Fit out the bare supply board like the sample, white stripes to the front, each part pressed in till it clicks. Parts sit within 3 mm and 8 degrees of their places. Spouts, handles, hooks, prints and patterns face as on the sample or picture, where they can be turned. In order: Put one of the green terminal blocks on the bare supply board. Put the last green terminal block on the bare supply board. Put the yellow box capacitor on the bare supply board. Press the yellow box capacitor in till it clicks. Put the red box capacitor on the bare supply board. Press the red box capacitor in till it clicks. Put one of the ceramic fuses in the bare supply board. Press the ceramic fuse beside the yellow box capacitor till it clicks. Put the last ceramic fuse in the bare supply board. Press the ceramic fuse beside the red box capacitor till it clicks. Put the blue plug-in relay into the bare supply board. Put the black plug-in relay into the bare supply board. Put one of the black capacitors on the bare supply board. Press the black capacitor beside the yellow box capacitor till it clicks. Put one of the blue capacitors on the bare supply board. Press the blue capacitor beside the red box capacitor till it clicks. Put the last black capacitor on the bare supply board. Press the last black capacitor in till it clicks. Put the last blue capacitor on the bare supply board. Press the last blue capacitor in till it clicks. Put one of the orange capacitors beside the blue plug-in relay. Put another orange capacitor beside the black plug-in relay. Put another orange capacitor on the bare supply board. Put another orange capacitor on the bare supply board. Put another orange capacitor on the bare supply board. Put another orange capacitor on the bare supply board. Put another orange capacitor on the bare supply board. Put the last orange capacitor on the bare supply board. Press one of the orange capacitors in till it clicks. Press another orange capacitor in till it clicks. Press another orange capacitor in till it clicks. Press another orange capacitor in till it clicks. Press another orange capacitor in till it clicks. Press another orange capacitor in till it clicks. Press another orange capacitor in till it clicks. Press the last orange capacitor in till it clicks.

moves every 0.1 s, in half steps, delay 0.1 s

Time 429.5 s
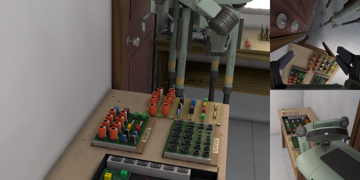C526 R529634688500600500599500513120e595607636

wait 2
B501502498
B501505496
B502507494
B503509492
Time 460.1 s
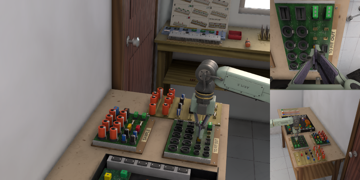C526 R564689549500600500597500476000e649641522

hold
hold
R500488500
R500476500
R500480500
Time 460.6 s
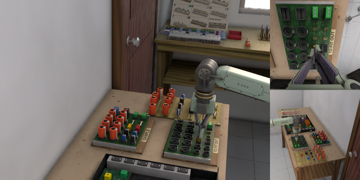C526 R564687549500600500597500476000e649641522

hold
hold
R499488502500500500523
R502478510
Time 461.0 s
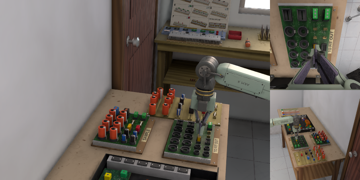C526 R564685549500600500597500476000e649639522

R507484532
R513496557
R520500584
R525500604
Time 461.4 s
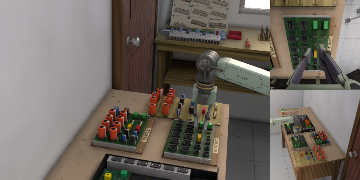C526 R566682557500600500597500476023e648637523

R529500615
R530500617
R528504612
R529508615
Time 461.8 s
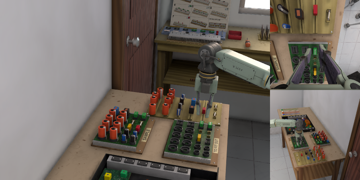C526 R572682582500600499597500476023e644635527

R527518609
R524526599
R518524575
R513518548
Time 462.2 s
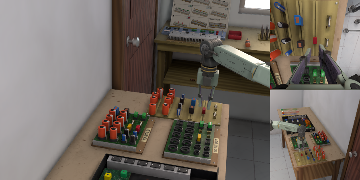C526 R578687605500600499597500476023e635634534

R505508522
R500502504
R500500500
hold
R500502500
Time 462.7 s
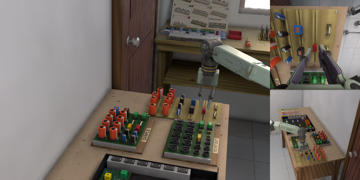C526 R579688609500600500597500476023e632634536

R500512500500502500500
R499522502
R499528502
R500526500
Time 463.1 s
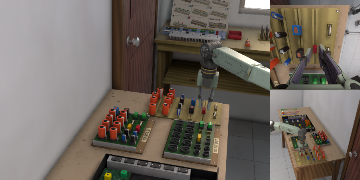C526 R579691609500600500597500475023e632636536

R500516500
hold
R500500500
hold
R500500500500500500477
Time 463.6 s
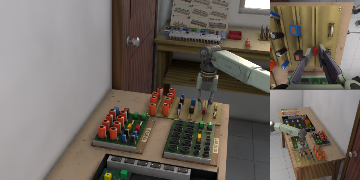C526 R579694609500600500597500475023e631637536

R500500500
hold
hold
hold
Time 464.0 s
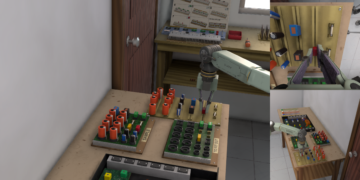C526 R579694609500600500597500475013e631637536

hold
hold
hold
R500498500
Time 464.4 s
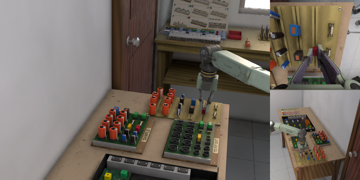C526 R579694609500600500597500475012e631637536

R500482496
R498464486
R495448458
R492444432e534490474
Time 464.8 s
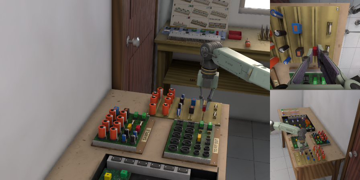C526 R579689607500600500597500475012e632636536

R491462405
R489486391
R487496386
R489500387
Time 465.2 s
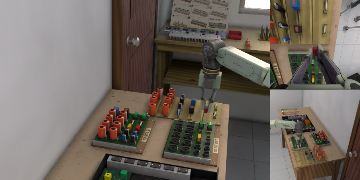C526 R576682586500600500597500475012e642635528

R488502384
R488502384
R489502391
R490504398
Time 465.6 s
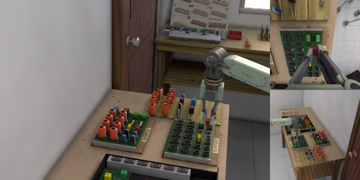C526 R574682561500600501597500475012e652638521

R491516423
R495524454
R497518479
hold
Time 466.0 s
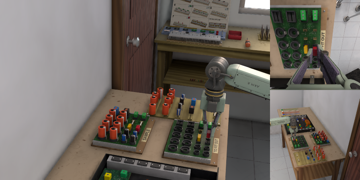C526 R572686547500600500597500475012e656641518

R499500502
R499500502500498500500
hold
hold
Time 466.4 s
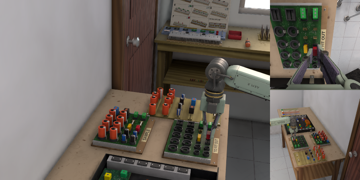C526 R572686547500600500597500476012e656641518

R501504503
R501510503500502500500
R499516502
R500520500
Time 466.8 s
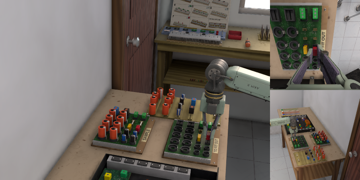C526 R572688547500600500597500475012e656641518

R500524500
R499528502
R499522502
R499512502
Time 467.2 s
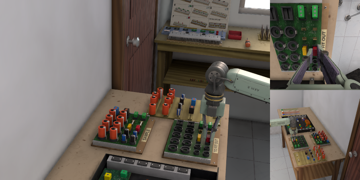C526 R572690547499600499597501475012e657643518

R499510502
hold
hold
R499510502503500499510
R499510502503500499506
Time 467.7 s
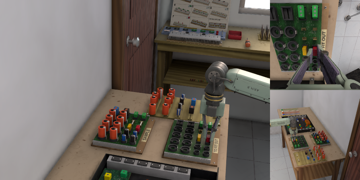C526 R572690547500600499597500475012e657643518

R499508502
hold
R500494500
R500486500
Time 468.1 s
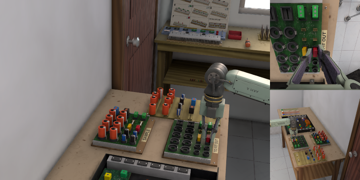C526 R572691547500600500597500475018e656643518

R500480500
R500478500
R500486500
R500494500
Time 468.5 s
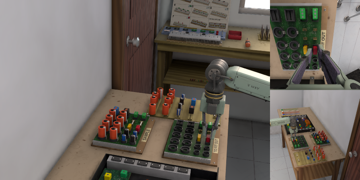C526 R572687547500600500597500475018e656641518

hold
hold
R500500500500500500482
hold
hold
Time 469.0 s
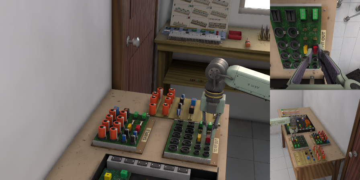C526 R572686547500600500597500475014e656641518

hold
hold
hold
R500510500
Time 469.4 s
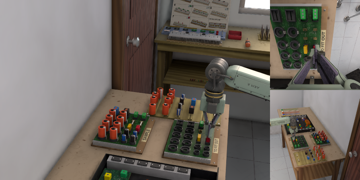C526 R572686547500600500597500475000e656641518

R499524497
R499534497
R499542497
R499548497
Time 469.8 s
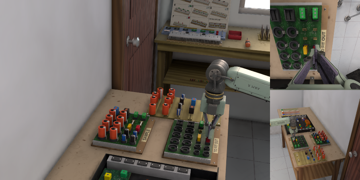C526 R572688547499600500597501475000e657642518

hold
R496504498500500500500
hold
hold
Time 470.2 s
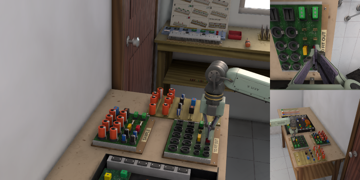C526 R572689547500600500597500475000e656642518

hold
hold
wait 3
R500492500
R501482498
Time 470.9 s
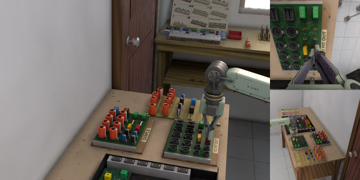C526 R572689547500600500597500475000e656642518

R501484498
hold
hold
R500488504500500500514
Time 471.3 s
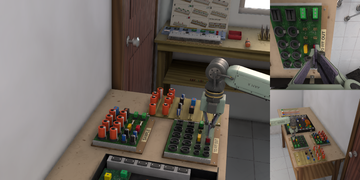C526 R572686547499600500597501475000e657641518

R503478512
R510484535498500495500
R515496562498500490500
R520500591496500485500e467456529
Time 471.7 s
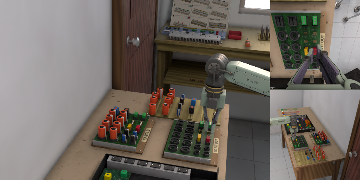C526 R573683552502600499597498475013e655639519

R527500609495500482500e458450538
R530498617495500482500e448466542
R530500617498500481500
R529500615496500480500
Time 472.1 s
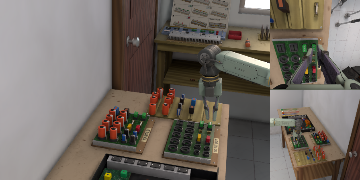C526 R579683576514599496596485476014e646631526

R530500617496498480500
R530500617498498481500
R530502617498500481500
R528514612498500481500
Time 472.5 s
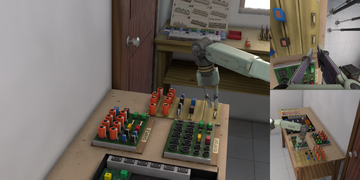C526 R586683601528596493593471477014e632629538

R526528607497500483500
R519540579497500488500
R512540550499500493500
R507526523
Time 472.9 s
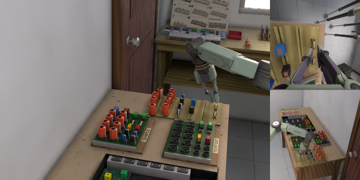C526 R590690621538592489589460478014e620631553

hold
hold
R498500499
R500502500
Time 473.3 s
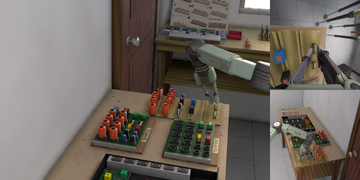C526 R591692622539592490589460478014e618633554

R504510500
R508518497
R511522496
R511522496
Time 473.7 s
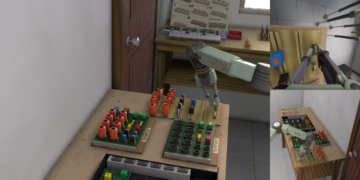C526 R592694622539592490589460478014e618634553

R505514498
hold
hold
R500500500501500498486
hold
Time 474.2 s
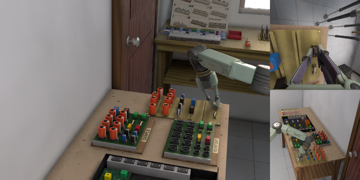C526 R593697622539592490589460478014e619636552

R500500500
hold
hold
hold
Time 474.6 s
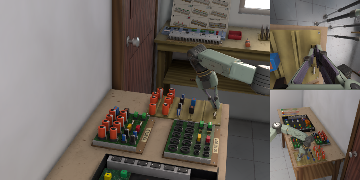C526 R593697622540591490589459478005e619636552

hold
hold
R498498499
R496480494
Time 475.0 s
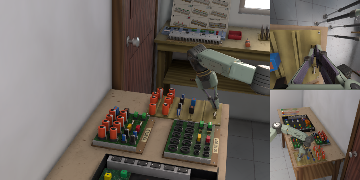C526 R593697622540591490589459478005e619636552

R492460483
R480448453499498497500
R465448424498500495500
R455466402498500495500e522488477
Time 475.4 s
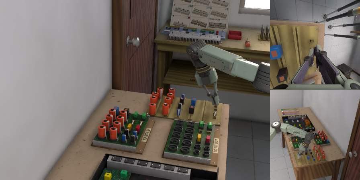C526 R591689617540591490589459478005e621633551

R449488391496500494500e522480481
R448500383497500492500e518476489
R449500386496502494500
R445500384496502494500e500500500
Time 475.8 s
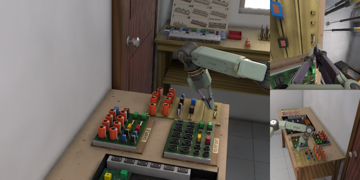C526 R581685594545589490586454479005e625629546

R447502390496502494500e495494511
R452504399498500495500e490492517
R460508411497500497500e486494520
R472518441496502498500e486504516
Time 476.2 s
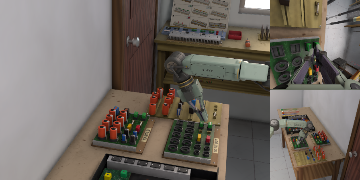C526 R569685570550586489584449479005e624629548

R485528471
R493524490
hold
hold
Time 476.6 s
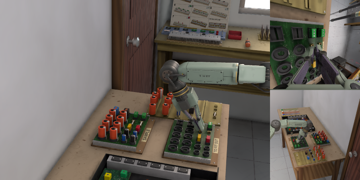C526 R565689561550585488583448479005e622631549

hold
R499508502
R501514503
R501518503
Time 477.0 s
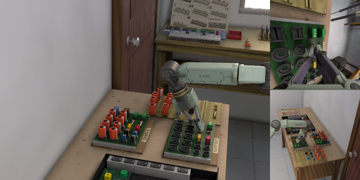C526 R565690562550586487583448479005e622631549

R500516500
R500514500
R500510500
hold
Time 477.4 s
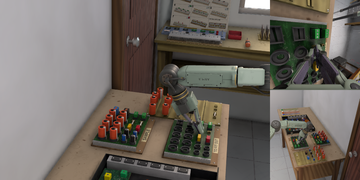C526 R565693562550585487583448479005e622632549

hold
R500508500500500500510
R500508500500500500508
hold
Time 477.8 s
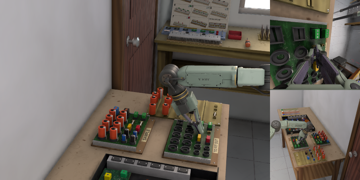C526 R565693562550585487583448479006e622632549

hold
hold
hold
R500502500502500501500
R497492501502500505500
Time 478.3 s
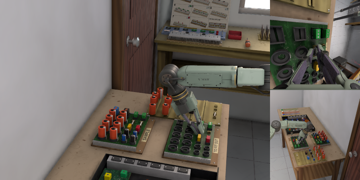C526 R565693562550586487583448479013e622632549

R500482500504500515500
R508478497505500527500
R516482494508500535500
R520492496510500535500
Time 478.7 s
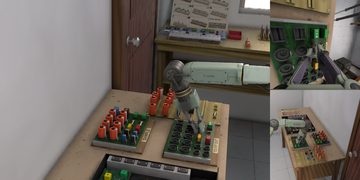C526 R566691562540591489588458478014e628628544

R517502497510500531500e572494439
R512508497508498526500e558514445
R506514496505498518500
R503518497503500508500
